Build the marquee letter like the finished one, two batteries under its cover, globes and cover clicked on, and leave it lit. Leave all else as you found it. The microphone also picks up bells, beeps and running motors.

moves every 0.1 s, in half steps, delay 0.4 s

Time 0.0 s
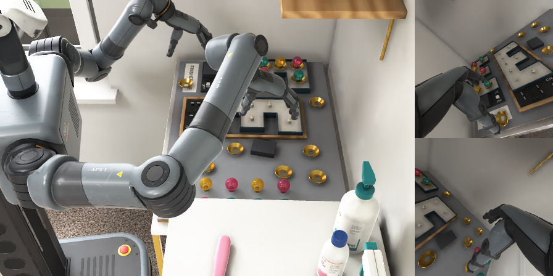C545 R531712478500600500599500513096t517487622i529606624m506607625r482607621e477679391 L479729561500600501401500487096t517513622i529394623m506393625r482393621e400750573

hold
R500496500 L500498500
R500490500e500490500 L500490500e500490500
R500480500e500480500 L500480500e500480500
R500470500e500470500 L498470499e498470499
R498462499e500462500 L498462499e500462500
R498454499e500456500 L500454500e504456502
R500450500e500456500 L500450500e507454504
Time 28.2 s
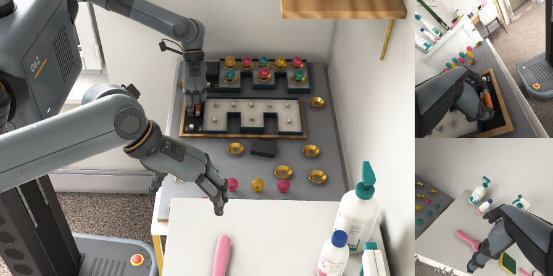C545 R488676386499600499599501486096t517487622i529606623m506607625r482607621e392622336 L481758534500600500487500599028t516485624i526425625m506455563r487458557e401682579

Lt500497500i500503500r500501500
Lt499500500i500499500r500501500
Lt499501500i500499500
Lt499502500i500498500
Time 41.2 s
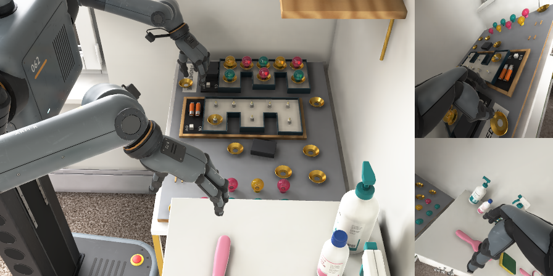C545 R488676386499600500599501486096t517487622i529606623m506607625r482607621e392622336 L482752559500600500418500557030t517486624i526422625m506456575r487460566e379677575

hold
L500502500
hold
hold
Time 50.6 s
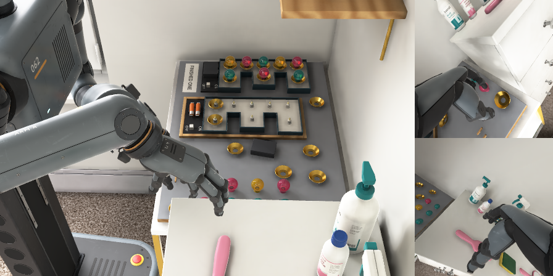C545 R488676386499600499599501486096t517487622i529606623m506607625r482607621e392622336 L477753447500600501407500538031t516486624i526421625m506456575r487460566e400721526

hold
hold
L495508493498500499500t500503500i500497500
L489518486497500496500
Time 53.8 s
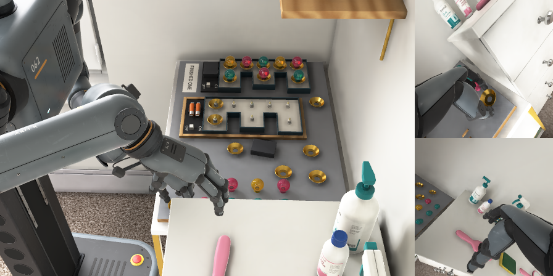C545 R488676386499600499599501486096t517487622i529606623m506607625r482607621e392622336 L475760444504600498407504537026t517484624i526426625m506456573r487460565e398720526

L545488585501466503500
L548498593501464503500e495496511
L548500593500466500500e498496513
L545502594500466500500e496498507
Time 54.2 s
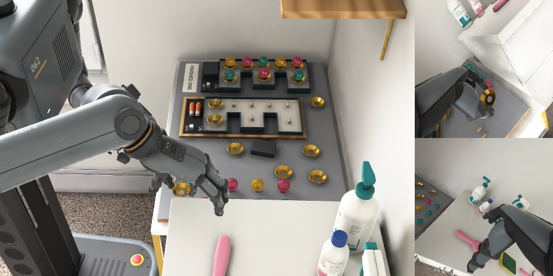C545 R488676386499600500599501486096t517487622i529606623m506607625r482607621e392622336 L478752449504600499405504530026t517484624i526426625m506456573r487460565e397720526

L542500595502464501500e496500503
L538500595502464501500e499500502
L537500597502464501500
L534500597502466501500
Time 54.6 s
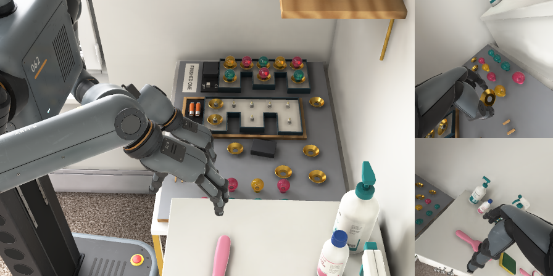C545 R488676386499600500599501486096t517487622i529606623m506607625r482607621e392622336 L489750471503600499400503502026t517484624i526426625m506456573r487460565e395719528

L534500597500466500500
L531502598499464502500
L529500599501464503500
L526500600502464501500e521500520
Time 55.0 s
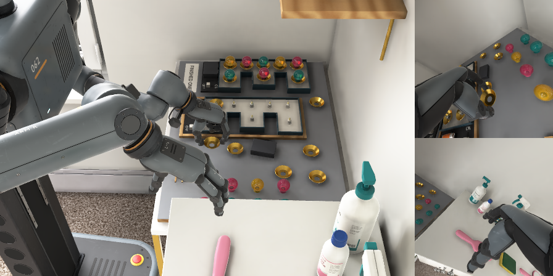C545 R488676386499600500599501486096t517487622i529606623m506607625r482607621e392622336 L497750490502600500402502479026t517484624i526426625m506456573r487460565e395719528

L524500599502466501500e522498527
L520500595502468501500e521500515
L518500589500470500500e521502506
L516502575500474500500e521502504
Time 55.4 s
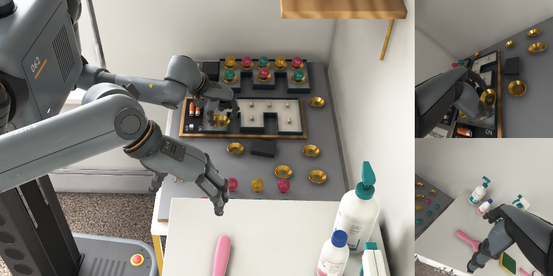C545 R488676386499600499599501486096t517487622i529606623m506607625r482607621e392622336 L504750514501600499413500451026t517484624i526426625m506456573r487460565e397720527

L513504560502478501500e519500503
L507508544502486501500
L505512530
L504506515
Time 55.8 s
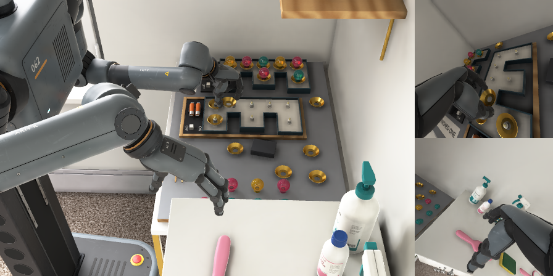C545 R488676386499600499599501486096t517487622i529606623m506607625r482607621e392622336 L508751534500600499427500432026t517484624i526426625m506456573r487460565e402720531

hold
hold
hold
L498500499500498500500
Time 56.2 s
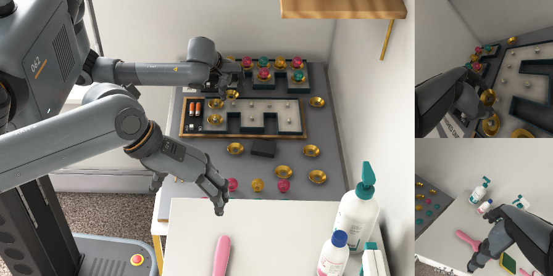C545 R488676386499600499599501486096t517487622i529606623m506607625r482607621e392622336 L510752542500600500433500426026t517484624i526426625m506456573r487460565e405720532

hold
hold
hold
L506502492
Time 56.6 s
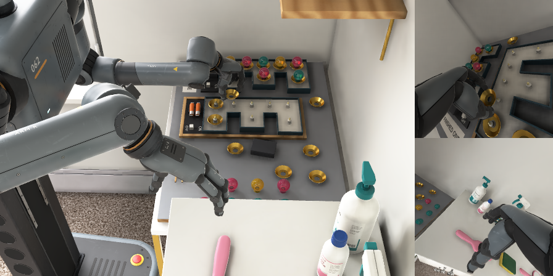C545 R488676386499600499599501486096t517487622i529606623m506607625r482607621e392622336 L510752543500600500433500426026t517484624i526426625m506456573r487460565e405720532

L511506483
L511510483
L506516487
L504520493
L501520498
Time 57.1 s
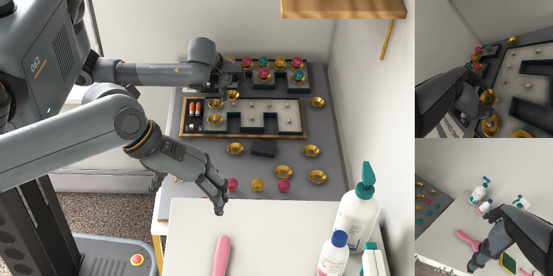C545 R488676386499600499599501486096t517487622i529606623m506607625r482607621e392622336 L511753541500600500433500425026t517484624i526426625m506456573r487460565e405720532

L500520500
L500518500
L500512500
hold
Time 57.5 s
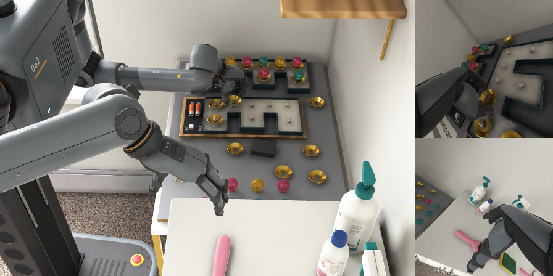C545 R488676386499600499599501486096t517487622i529606623m506607625r482607621e392622336 L512756539500600500434500425026t517484624i526426625m506456573r487460565e407720530

hold
hold
Lt501499500i500501500
Lt500501500i500501500
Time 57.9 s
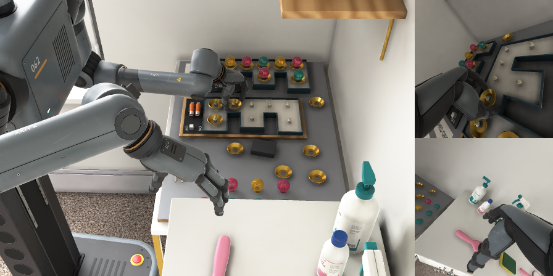C545 R488676386499600499599501486096t517487622i529606623m506607625r482607621e392622336 L512759539500600500434500425026t517484624i526426625m506456573r487460565e406720530

Li500499500
Lt500502500i500498500
Lt500502500i500497500
Lt500503500i500496500
Lt500501500m500500501r500500501
hold
